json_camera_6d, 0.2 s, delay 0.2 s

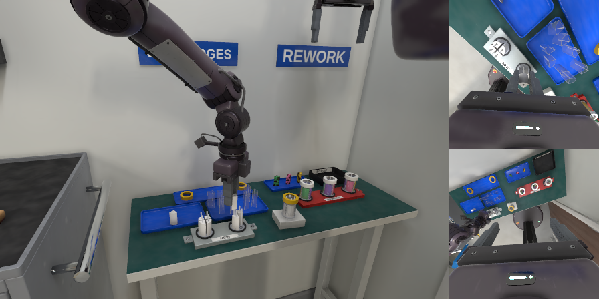R 287 -283 624, -2 94 34, 100 -1 8, 110. L 16 129 651, -2 94 35, 46 -30 84, 21. Base. Camera 439, 2 -94 -34
{"right": {"position": [0.287, -0.283, 0.624], "rotation": [-0.076, -0.341, 0.937, 0.997, -0.011, 0.076], "gripper": 0.110}, "left": {"position": [0.016, 0.129, 0.651], "rotation": [-0.888, -0.173, 0.426, 0.460, -0.302, 0.835], "gripper": 0.021}, "base": [0.000, 0.000, 0.000]}

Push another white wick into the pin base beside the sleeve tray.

{"right": {"position": [0.287, -0.283, 0.623], "rotation": [-0.076, -0.341, 0.937, 0.997, -0.011, 0.076], "gripper": 0.110}, "left": {"position": [0.016, 0.138, 0.654], "rotation": [-0.888, -0.173, 0.427, 0.460, -0.301, 0.835], "gripper": 0.019}, "base": [0.000, 0.000, 0.000]}
